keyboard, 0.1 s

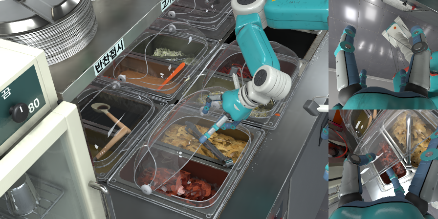R 45 906 1041, -62 72 30, 63 69 -35, 35, tips 0 -30 123, 101 0 104, 0 18 124, -101 0 104. L 279 690 665, 0 100 0, -56 0 83, 126, tips 0 73 123, 73 0 123, 0 -73 123, -73 0 123. Camera 1944, -6 64 77, 100 10 0

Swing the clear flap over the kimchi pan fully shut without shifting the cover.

R> z18 thumb 0 -2 0 middle 0 -1 -1
